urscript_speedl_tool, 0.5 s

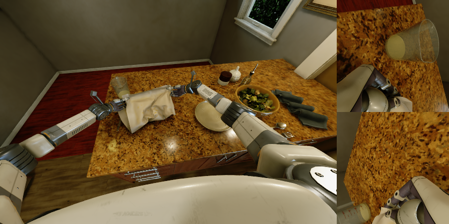R -1 561 638, -100 4 5, 6 81 58, 0, tips 15 42 125, 23 50 126, 3 47 125, -12 47 122, -28 49 109. L -284 562 537, 74 13 65, 53 -72 -45, 0, tips 14 -41 125, 20 -51 126, 5 -48 126, -12 -47 122, -28 -90 109. Base. Head -9 53. Camera 1597, 0 80 60, 100 0 0

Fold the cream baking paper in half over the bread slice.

speedl(in_tool([0.002, 0.031, 0.049, -0.08, 0.09, 0.00]), a=5) # right
rq_move(255) # right
set_thumb([0.000, 0.000, 0.000]) # right
set_index([0.000, 0.000, 0.000]) # right
set_middle([0.000, 0.000, 0.000]) # right
set_ring([0.000, 0.000, 0.000]) # right
set_little([0.000, 0.000, 0.000]) # right
speedl(in_tool([0.004, -0.037, -0.023, 0.13, 0.05, -0.05]), a=5) # left
rq_move(255) # left
set_thumb([0.000, 0.000, 0.000]) # left
set_index([0.000, 0.000, 0.000]) # left
set_middle([0.000, 0.000, 0.000]) # left
set_ring([0.000, 0.000, 0.000]) # left
set_little([0.000, 0.000, 0.000]) # left
set_base([0.000, 0.000, 0.000])
set_head([0.00, 0.00])
